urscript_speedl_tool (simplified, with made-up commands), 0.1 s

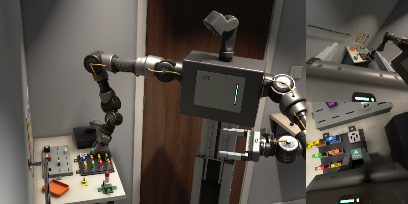R -265 1059 1735, -49 86 -14, -27 0 96, 29. L 282 656 1164, -96 7 27, 25 -22 94, 110. Base. Camera 1108, 2 40 92, 100 -5 0

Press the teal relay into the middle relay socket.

right: speedl(in_tool([0.000, 0.000, 0.000, 0.00, 0.00, 0.00]), a=5)
right: rq_move(255)
left: speedl(in_tool([0.000, 0.000, 0.000, 0.00, 0.00, 0.00]), a=5)
left: rq_move(0)
set_base([0.000, 0.000, 0.00])
